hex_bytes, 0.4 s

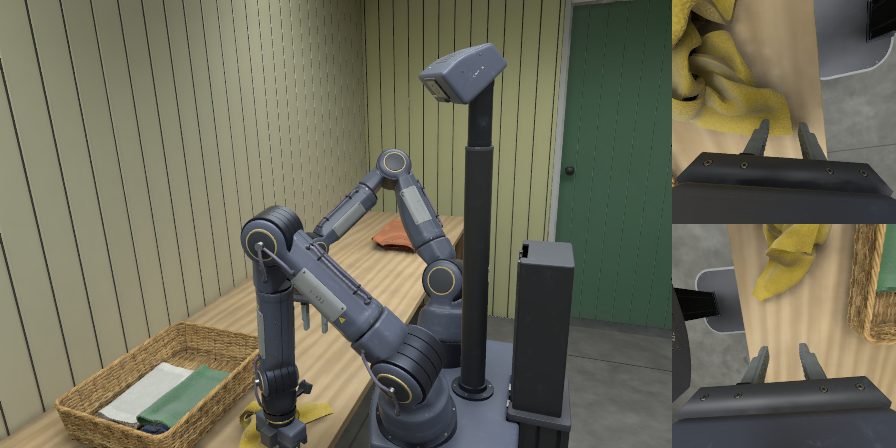R -87 624 1179, -3 100 -6, -92 0 38, 43. L -156 790 872, -4 100 3, 76 5 -65, 41. Base. Camera 1612, -1 28 96, 100 5 0

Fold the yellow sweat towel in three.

8008008008008008009C0805803826800800800A1F800800800
